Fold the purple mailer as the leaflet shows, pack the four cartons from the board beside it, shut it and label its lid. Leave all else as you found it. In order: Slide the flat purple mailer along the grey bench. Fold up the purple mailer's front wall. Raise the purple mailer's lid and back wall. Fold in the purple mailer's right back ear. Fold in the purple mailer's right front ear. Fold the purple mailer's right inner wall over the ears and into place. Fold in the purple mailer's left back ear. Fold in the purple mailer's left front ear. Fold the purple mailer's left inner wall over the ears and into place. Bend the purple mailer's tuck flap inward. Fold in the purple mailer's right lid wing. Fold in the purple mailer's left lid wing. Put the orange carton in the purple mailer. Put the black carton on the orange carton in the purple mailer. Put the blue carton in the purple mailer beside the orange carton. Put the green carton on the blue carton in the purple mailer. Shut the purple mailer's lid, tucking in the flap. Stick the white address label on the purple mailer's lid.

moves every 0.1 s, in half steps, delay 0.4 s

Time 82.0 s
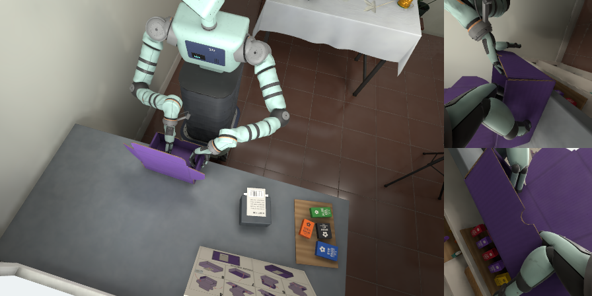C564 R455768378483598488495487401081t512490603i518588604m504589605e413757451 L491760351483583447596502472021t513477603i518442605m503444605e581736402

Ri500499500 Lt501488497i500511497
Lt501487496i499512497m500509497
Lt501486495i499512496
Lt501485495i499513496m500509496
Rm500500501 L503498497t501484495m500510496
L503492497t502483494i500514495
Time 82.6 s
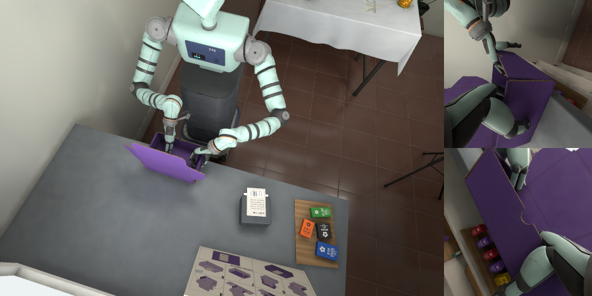C564 R455768378483598488495487401081t512490603i518590604m504589606e413757451 L491760351483583447596502472018t513475603i518444605m504446606e581736402

Ri499502499 L505490498
Rm500500501 Lt502482493i499515495m501511496
Ri499502499 Lt501481493i499516495
Ri500503499 Lt501480492i499516494m500512495
hold
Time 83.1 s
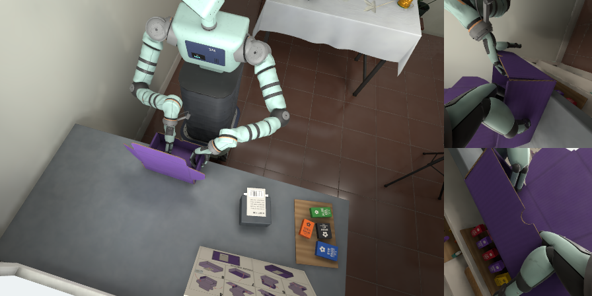C564 R456768377483598488496487401081t512490603i518588605m504590605e413757451 L491760351483583447596502472017t514475603i518444605m503446606e581736402

L501494498t501476490i499519493m500514494
L500500500t501475489i499519493m501514494
L497508501
L497516503t502474488i499516494m501512495
Ri500499500 L494522504t503474488
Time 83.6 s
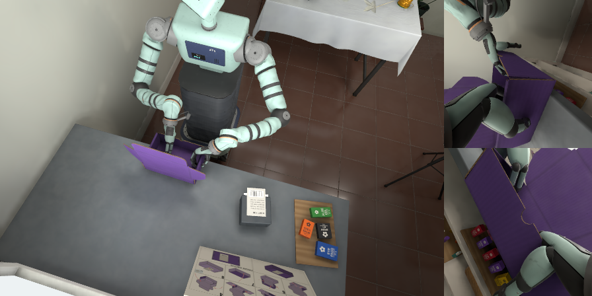C564 R456768377483598489496488401081t512490603i518590604m504590605e413757451 L492760351483583447596502472013t514473603i518447605m503448605e582736402

L493528502t505474487m500510496
Rm500498501 L493534502i498515492m500511495
Rm500497501 L494532500t507472486
Ri500499501m500496502
Lt509470484i499515492
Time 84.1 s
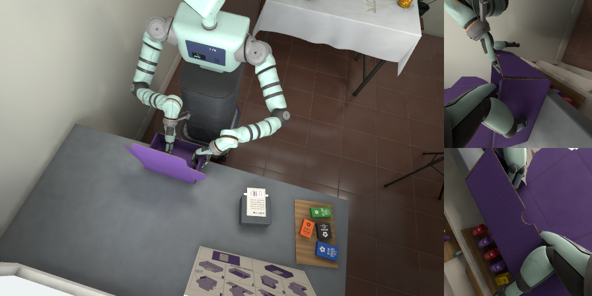C564 R456768378483598489495488401081t512490603i518590604m503591605e413756451 L492762351483582446596502473003t510470602i519455603m504454604e582737402

Ri501498501
Rm501495502 Lt510468483i500516492m501511495
Ri501498501
Rm501494502 Lt510467482i499517491
Ri500498501 L493522495
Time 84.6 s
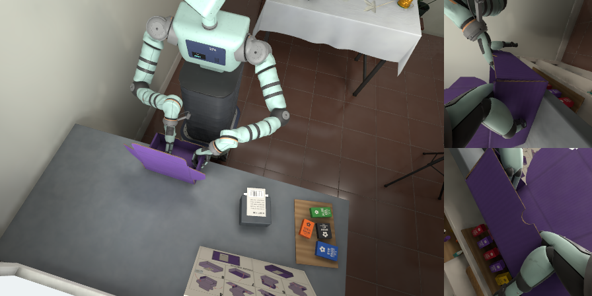C564 R456768378483598489495488401081t512490603i517590604m503592605e413756451 L492763352482582446596503473003t507471602i517456602m503455603e582738403

hold
Ri500498501m500493502 L493526495
R496512499 L493528495
R496510499 L493530495
R496504499m500492502
R497476503
R499438508
R494396500504504500500i499500500m500500499e539478459 L495528496
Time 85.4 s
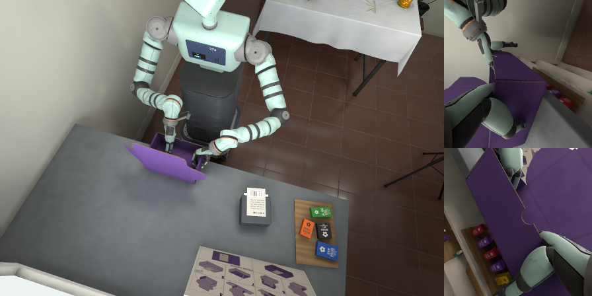C564 R456768378483598490495489401081t512490603i518589604m503592605e413756451 L492763352482582446596503473003t506472602i516457602m501456604e582738403

R486370486504508501500m500504498e554464441
R471368481496512499500i500501499m500505498e547458443
R452378480488514493500m500504499e510452455
R426390475475514486500e449446477
R408400468467514481500e420450498
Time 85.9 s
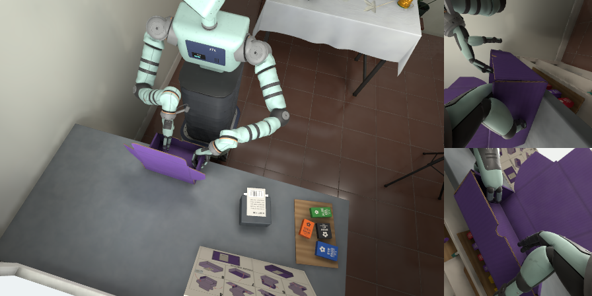C564 R455755379484598492494491401081t512490603i518588605m504584607e417755446 L492763352482582446596503473003t506472602i516457602m501456603e582738403

R408402449473514486500e440440488
R421404426487514495500e470420467
R429418405491514501500e486416463
R436436393492512504500e495420468
R488472408
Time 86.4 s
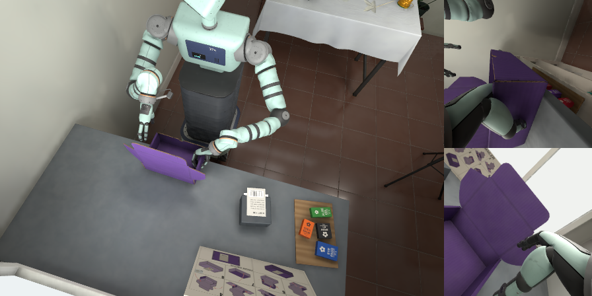C564 R438720371493597476479475406081t512490603i518586605m503589605e414742437 L491763352483582446596503473003t506472602i516457602m501456603e582738403

R554506430500500500500
R607518431497500501500
R631516425493500502500
R598526449499500502500
R548540486504498500500
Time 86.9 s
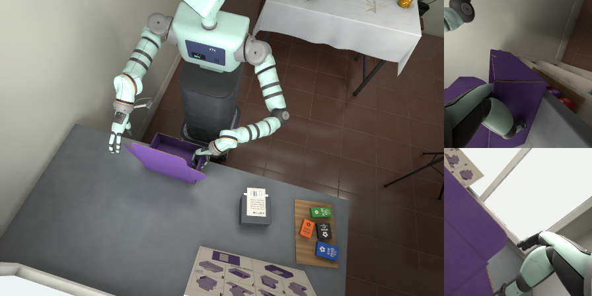C564 R427704347491595471471470409081t512490603i518586605m503590605e411721428 L491763352483582446596502473003t506472602i516457602m501456603e582738403

R522540534481498506500
R519530575449500517500e446610548
R520522578437500519500e439598554
R520524550440500518500i500504498e450566548
R511534523442500517500e453546545
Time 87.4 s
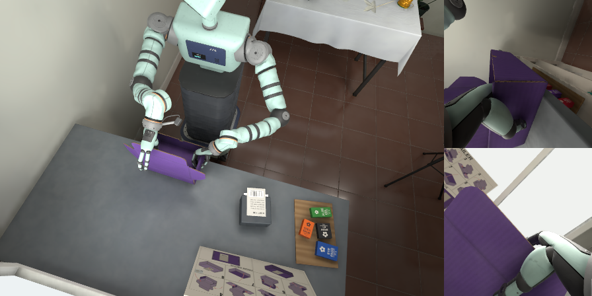C564 R450710337489595470471468410081t512490603i518586605m503590605e427716422 L491763352482582446596503473003t506472602i516457602m501456603e582738403

R503548510444500519500i500505498e456538543
R497558497441500521500i500505498e465532536
R494552483438500522500i500506498e478524526
R492536480443498521500e493514512
R496526482453498517500e505508504
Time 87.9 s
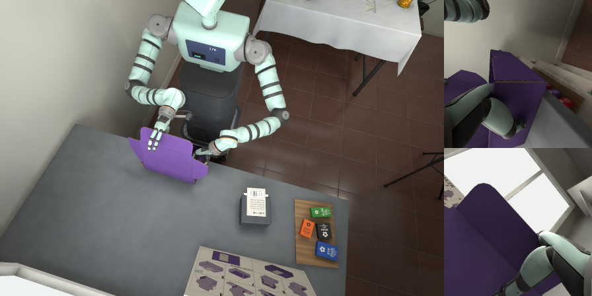C564 R454713350477565427479424439081t512490603i518586605m503590605e414737434 L491763352482582446596503473003t506472602i516457602m501456603e582738403

R498504495503500499500e503500499
R500476511563502479500e503492493
R508452524577500476500i500499500e518488481
R511440532556496482500e530488477
R460456549531498492500i500498501e486500508
